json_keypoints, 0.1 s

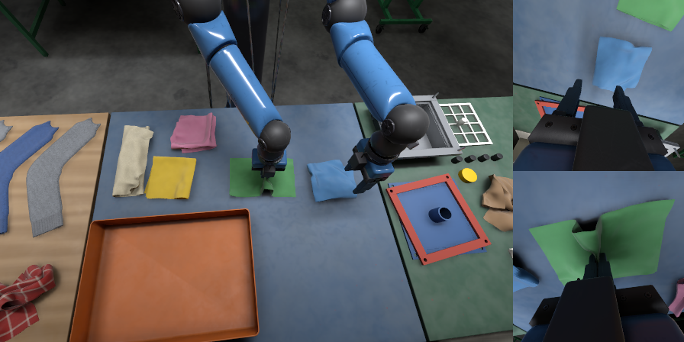R 458 76 23, 0 0 -100, 1 -100 0, 6. L 513 312 132, 11 1 -99, -99 -13 -11, 60. Base. Camera 738 10 704, -39 5 -92, 0 100 6
{"right": {"points": [458.2, 76.5, 142.9, 458.1, 89.4, 22.9, 458.3, 63.5, 22.9]}, "left": {"points": [499.7, 310.4, 251.0, 473.3, 306.8, 127.4, 552.0, 317.3, 136.1]}, "base": [0.0, 0.0, 0.000]}

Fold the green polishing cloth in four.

{"right": {"points": [457.4, 77.1, 157.6, 457.4, 90.3, 37.6, 457.6, 63.5, 37.6]}, "left": {"points": [499.4, 310.4, 251.0, 473.2, 306.8, 127.4, 551.8, 317.3, 136.1]}}
